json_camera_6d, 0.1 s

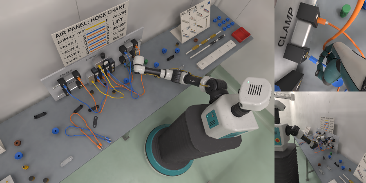R -98 -203 1592, -82 25 52, 51 -10 85, 0, tips 18 37 106, 20 53 108, 7 45 62, -10 43 56, -22 42 51. Base. Camera 2301, 11 -42 -90
{"arm": {"position": [-0.098, -0.203, 1.592], "rotation": [-0.270, -0.962, 0.045, 0.509, -0.103, 0.855], "gripper": 0.000, "thumb": [0.018, 0.037, 0.106], "index": [0.020, 0.053, 0.108], "middle": [0.007, 0.045, 0.062], "ring": [-0.010, 0.043, 0.056], "little": [-0.022, 0.042, 0.051]}, "base": [0.000, 0.000, 0.000]}

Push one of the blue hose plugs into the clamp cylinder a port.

{"arm": {"position": [-0.099, -0.205, 1.593], "rotation": [-0.271, -0.962, 0.043, 0.508, -0.105, 0.855], "gripper": 0.000, "thumb": [0.020, 0.051, 0.098], "index": [0.022, 0.040, 0.099], "middle": [0.007, 0.044, 0.063], "ring": [-0.010, 0.044, 0.056], "little": [-0.021, 0.041, 0.051]}, "base": [0.000, 0.000, 0.000]}
